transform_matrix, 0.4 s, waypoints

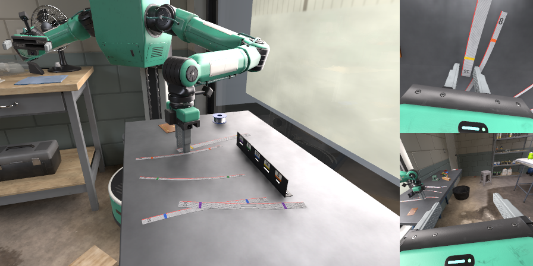R 512 -65 1110, 60 79 -10, 80 -60 9, 110. L 480 567 862, -1 -1 -100, 50 87 -1, 30. Camera 983 912 1173, -79 -46 -41, -50 87 -1
right matrix: -0.010 0.797 0.604 0.512 0.133 -0.598 0.790 -0.065 0.991 0.089 -0.100 1.110; gripper: 0.110
left matrix: -0.868 0.496 -0.007 0.480 0.496 0.868 -0.007 0.567 0.003 -0.009 -1.000 0.862; gripper: 0.030

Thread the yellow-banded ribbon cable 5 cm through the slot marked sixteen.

right matrix: -0.011 0.797 0.604 0.511 0.132 -0.598 0.791 -0.065 0.991 0.089 -0.099 1.110
left matrix: -0.869 0.495 -0.008 0.481 0.495 0.869 -0.004 0.565 0.004 -0.007 -1.000 0.859; gripper: 0.018
